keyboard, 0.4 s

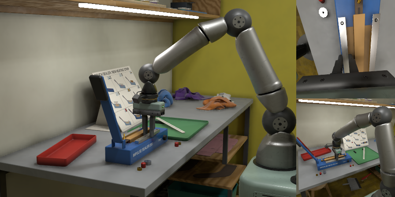R 4 377 1457, 0 100 0, -91 0 41, 15. Camera 452, 0 17 99, 100 -1 0

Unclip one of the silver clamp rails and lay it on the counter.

> r9 x15
